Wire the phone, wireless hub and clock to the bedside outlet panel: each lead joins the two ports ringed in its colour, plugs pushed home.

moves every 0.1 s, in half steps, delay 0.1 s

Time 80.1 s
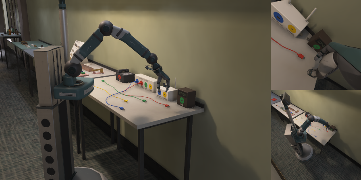C517 R544638700491598480593515532023t515520624i515573626m506544574e451533692

hold
hold
R503522512500496500500 B500500500
R509546525498494500500
R515564536498490500500
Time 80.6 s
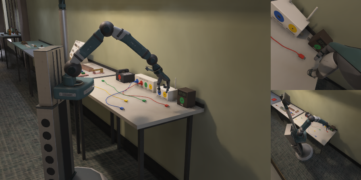C517 R545642701491597479593516534023t515520624i515573626m506544574e452534693

R515572542498488498500
R511566539500490498500
R510550531500494498500
R504528518
R501508506500498500500
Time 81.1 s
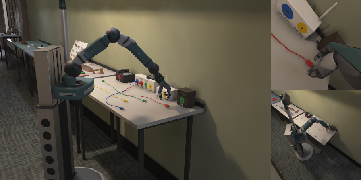C517 R549658710493597477590516541023t515520624i515573626m506544574e461544697

hold
hold
R513514494500504500500t500505500i500495500
R525528489502506500500t500505499i500496499m500500499
R523536489t500504500i500496500m501500500
